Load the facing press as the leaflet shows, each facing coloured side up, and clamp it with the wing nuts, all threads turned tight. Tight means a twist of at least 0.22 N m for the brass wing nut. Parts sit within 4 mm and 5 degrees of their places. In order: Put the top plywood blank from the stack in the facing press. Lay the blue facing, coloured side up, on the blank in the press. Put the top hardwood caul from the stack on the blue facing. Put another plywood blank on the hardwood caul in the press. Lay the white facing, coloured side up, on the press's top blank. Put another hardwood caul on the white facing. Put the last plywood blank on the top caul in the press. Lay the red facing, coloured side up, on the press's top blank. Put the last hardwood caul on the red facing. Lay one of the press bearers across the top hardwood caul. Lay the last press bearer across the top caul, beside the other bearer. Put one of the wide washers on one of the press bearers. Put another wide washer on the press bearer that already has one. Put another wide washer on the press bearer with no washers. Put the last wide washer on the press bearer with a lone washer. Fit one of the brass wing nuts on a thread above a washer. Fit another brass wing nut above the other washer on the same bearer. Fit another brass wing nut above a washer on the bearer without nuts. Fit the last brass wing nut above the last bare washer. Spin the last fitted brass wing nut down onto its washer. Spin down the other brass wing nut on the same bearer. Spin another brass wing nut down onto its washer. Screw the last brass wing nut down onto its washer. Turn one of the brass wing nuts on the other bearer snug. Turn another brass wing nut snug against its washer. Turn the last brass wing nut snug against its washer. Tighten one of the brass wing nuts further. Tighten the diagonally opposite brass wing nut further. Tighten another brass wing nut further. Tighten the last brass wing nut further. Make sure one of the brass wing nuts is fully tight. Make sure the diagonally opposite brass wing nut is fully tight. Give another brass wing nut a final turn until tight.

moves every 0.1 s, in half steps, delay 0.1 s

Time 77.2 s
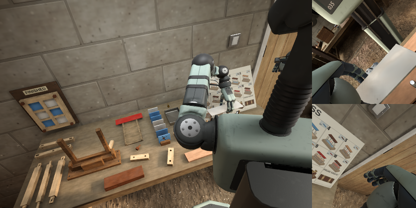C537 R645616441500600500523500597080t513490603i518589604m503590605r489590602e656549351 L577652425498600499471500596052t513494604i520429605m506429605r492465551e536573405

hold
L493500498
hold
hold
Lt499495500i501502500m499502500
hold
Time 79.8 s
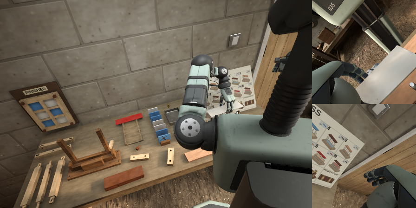C537 R645616441500600500523500597080t513490603i518589604m503590605r489590602e656549351 L576653425499600497471502596052t513494604i520429605m505429605r492465551e535574406

hold
L499502496499498504500
L497506497498498507500
L497506497497500505500
L498502499
L498504499
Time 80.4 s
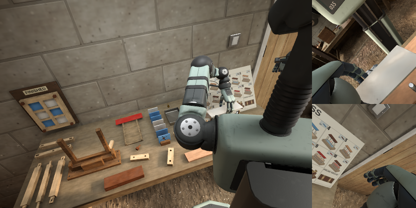C537 R645616441500600500523500597080t513490603i518589604m503590605r489590602e656549351 L576654425495600495470503595052t513494604i520429605m505429605r492465551e535576406

L497508497
L499512496
L499514496
L498514499
L498512499
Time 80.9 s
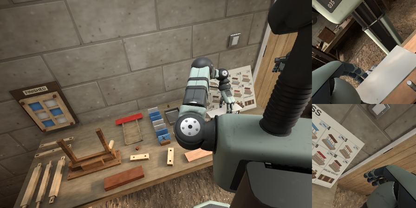C537 R645616441500600500523500597080t513490603i518589604m503590605r489590602e656549351 L576657425495600495470503595052t513494604i520429605m505429605r492465551e536578407

L497508497
hold
hold
hold
L497506497
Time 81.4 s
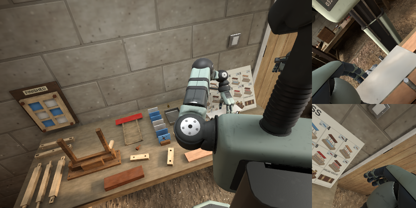C537 R645616441500600500523500597080t513490603i518589604m503590605r489590602e656549351 L576659425495600495470503595052t513494604i520429605m505429605r492465551e536579407

L497516497500500502500
L500526498
L500530498
L498526499
L497518497
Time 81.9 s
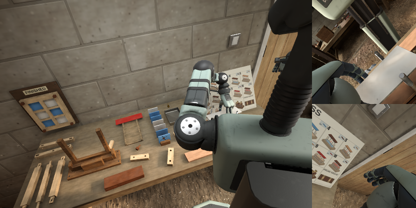C537 R645616441500600500523500597080t513490603i518589604m503590605r489590602e656549351 L576664425494600495470503595052t513494604i520429605m505429605r492465551e538582407

L497508497
hold
hold
L497510497501500498500
L497522497501500496500
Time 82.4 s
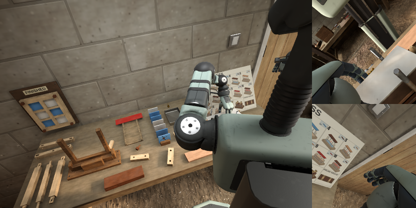C537 R645616441500600500523500597080t513490603i518589604m503590605r489590602e656549351 L576666425494600495470503595052t513494604i520429605m505429605r492465551e539584408

L499536496
L500542498
L498538499
L498526499
L497512497t499495500m501502500
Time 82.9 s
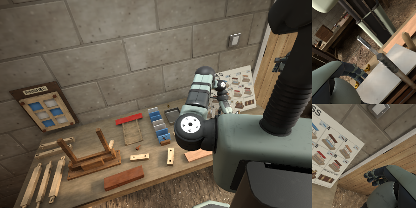C537 R645616441500600500523500597080t513490603i518589604m503590605r489590602e656549351 L576675425496600496470503595052t513494604i520429605m505429605r492465551e540590408

L497504497
hold
hold
L497498497t500497500i500502500m500501500
Lt500499500i500501500
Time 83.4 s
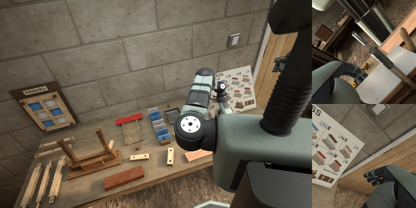C537 R645616441500600500523500597080t513490603i518589604m503590605r489590602e656549351 L576677425496600496470503595052t512494604i520429605m506429605r492465551e540591409

Lt500501500i500499500m500499500
L497494497
L497480497t500501500i500499500m500499500
L497460497t500501500i500498500m500498500
L499432496t500503500i500496500m500496500r500500501
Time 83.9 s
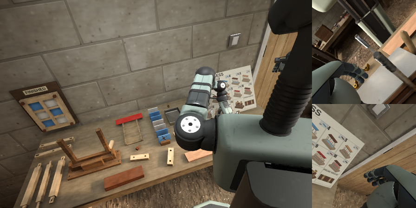C537 R645616441500600500523500597080t513490603i518589604m503590605r489590602e656549351 L576674425496600496470503595054t512495604i520428605m506428605r492465551e540589408

L498412499t500504500i500494500m500495500r500501502
L492410510r500501503
L487420522500498500500r500501503
L480432536500488500500t501501500
L474442545500476500500
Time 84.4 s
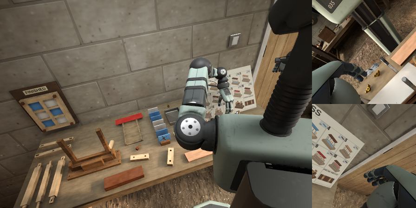C537 R645616441500600500523500597080t513490603i518589604m503590605r489590602e656549351 L575653428496600496469502595064t512499604i520422605m506423605r492466554e534578408

L463442550500458498500r500500501
L453440551501442498500
L440442543502432500500
L434450534500426500500
L429462523500422500500
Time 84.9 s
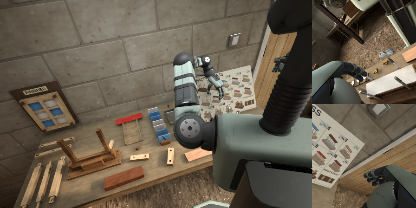C537 R645616441500600500523500597080t513490603i518589604m503590605r489590602e656549351 L563639441498600495429502570064t513499604i520422605m506423605r492466556e517571408

L426472516502420500500
L426480508502418500500e447428443
L426486499502414500500
L426492493502414500500
L427498489502414500500
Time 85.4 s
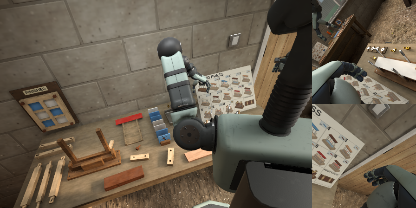C537 R645616441500600500523500597080t513490603i518589604m503590605r489590602e656549351 L543633445502600496400502501064t513499604i520422605m506423605r492466556e502551393

L431502486500412500500
L434506483500410500500
L436508483500410502500
L438508480500410502500
L439508478500410502500
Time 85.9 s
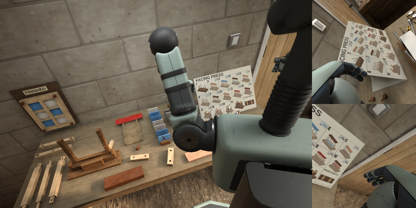C537 R645616441500600500523500597080t513490603i518589604m503590605r489590602e656549351 L525634441504600499431502427064t513499604i520422605m506423605r492466556e498538376

L441508475500410502500
L442510475500408502500
L442510473500408500500
L443510470500408500500
L445508468500408500500
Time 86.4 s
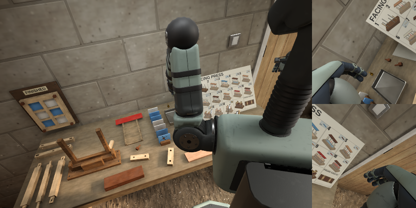C537 R645616441500600500523500597080t513490603i518589604m503590605r489590602e656549351 L509637434502600502507501400064t513499604i520422605m506423605r492466556e510532366

L446508466500408500500
L446508464500408500500
L447510461498408500500
L447510461498406500500e532518523
L449508459500406500500e511516528
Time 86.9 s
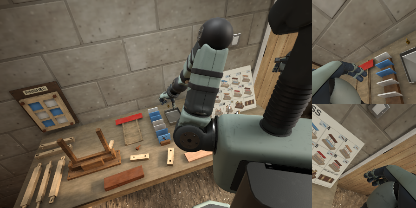C537 R645616441500600500523500597080t513490603i518589604m503590605r489590602e656549351 L495639425500600502579501438064t513499604i520422605m506423605r492466556e533535366

L450508456500408500500
L451508452500410500500
L453510452500410498500
L455510449500410498500
L454510445500410500500e464512538
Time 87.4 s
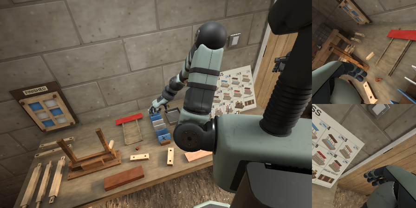C537 R645616441500600500523500597080t513490603i518589604m503590605r489590602e656550351 L483641413499600501598501518064t513499604i520422605m506423605r492466556e532539374

L455508441500412500500e457510533
L456508439500414498500e441506529
L458508436500416498500
L459510434500416498500
L458510430500418498500
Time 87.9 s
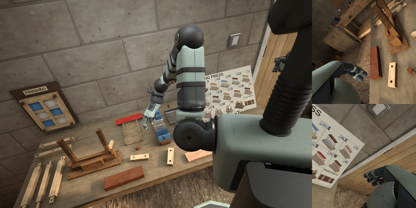C537 R645616441500600500523500597080t513490603i518589604m503590605r489590602e656549351 L472644397499600500556500583064t513499604i520422605m506423605r492466556e518540381

L457512426500422500500
L455514423500426500500
L454518419500430500500
L449524418500438498500e421514480
L445530417500450498500e441522496
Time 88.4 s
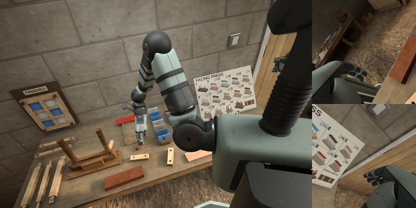C537 R645616441500600500523500597080t513490603i518589604m503590605r489590602e656550351 L460648376500600500490500599064t513499604i520422605m506423605r492466556e492541377

L439538420500470500500e449528508
L434548423e450540522
L427564429e442558531
L426576440e429572523
L435580460e427576512
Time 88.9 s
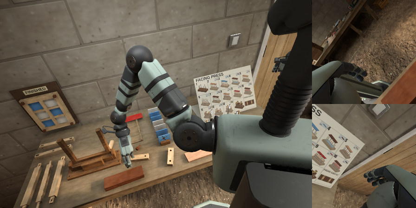C537 R645616441500600500523500597080t513490603i518589604m503590605r489590602e656550351 L442661356500600499471501596064t513499604i520422605m506423605r492466556e476551380

L447578478502500501500e436572507
L471564491
L491544496
L502522500
hold
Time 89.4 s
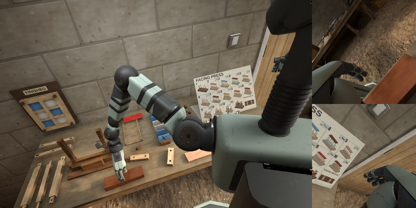C537 R644616441500600500523500597080t513490603i518589604m503590605r489590602e656550351 L433678352500600500471500596064t513499604i520422605m506423605r492466556e462567382

L501498498500500500500
hold
hold
hold
hold
